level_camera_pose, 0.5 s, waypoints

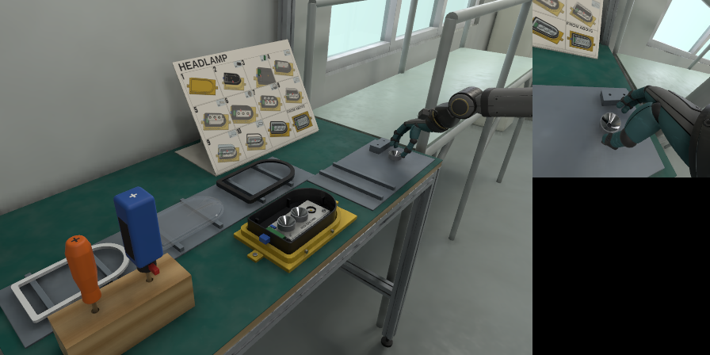R 371 474 963, -40 91 -5, -12 0 99, 50, tips 13 8 104, 20 71 105, 6 71 105. Base. Camera 507, 0 51 86, 100 -1 0
R593619491460591495488500599050t500500500i500500500m500500500 B500500500

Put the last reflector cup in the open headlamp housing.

R590622491460591495488500599051m499499500
